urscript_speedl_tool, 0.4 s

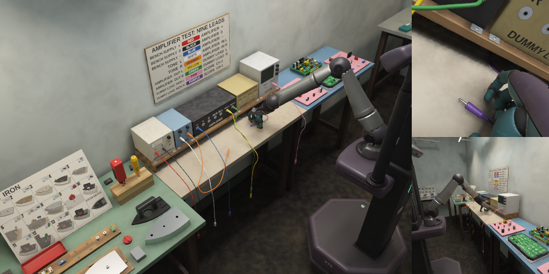R 191 1312 1601, -6 99 -10, -51 5 86, 30, tips 16 16 107, 16 78 108, 6 43 74, -10 40 66, -21 39 59. Base. Camera 2113, -4 65 76, 100 6 0

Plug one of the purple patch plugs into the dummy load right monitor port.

speedl(in_tool([0.000, 0.000, 0.000, 0.00, 0.00, 0.00]), a=5)
rq_move(176)
set_thumb([0.000, 0.000, 0.000])
set_index([0.000, 0.000, 0.000])
set_middle([0.000, 0.000, 0.000])
set_ring([0.000, 0.000, 0.000])
set_little([0.000, 0.000, 0.000])
set_base([0.000, 0.000, 0.000])
